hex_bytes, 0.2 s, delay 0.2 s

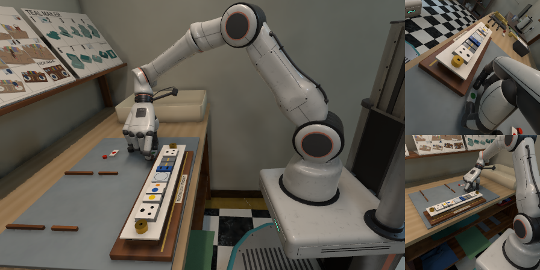R -209 411 679, 0 100 0, -1 0 -100, 20, tips 24 38 154, 24 97 156, 9 63 92, -14 59 82, -31 59 74. Base. Camera 429, -3 45 89, 100 6 0

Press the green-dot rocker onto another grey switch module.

8017FF6E47FE7FA81EF5C800800800800800800800800800800800800800800800800800800
